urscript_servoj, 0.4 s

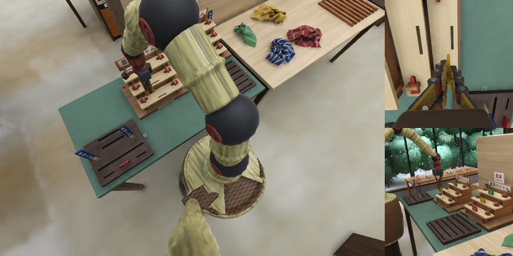R joints -6 15 34 89 1 42 95, 592 60 150, -1 1 -100, -100 -1 1, 5. Torso joints 248. Base. Camera 24 161 911, 29 -21 -93, -57 -82 0
servoj([-0.1005, 0.2606, 0.5929, 1.5514, 0.0114, 0.7401, 1.6567])
rq_move(246)
set_torso([0.248])
set_base([0.000, 0.000, 0.0000])

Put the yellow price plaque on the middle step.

servoj([-0.0085, 0.3781, 0.5376, 1.4081, -0.0027, 0.8149, 1.5742])
rq_move(255)
set_base([0.000, 0.000, 0.0003])
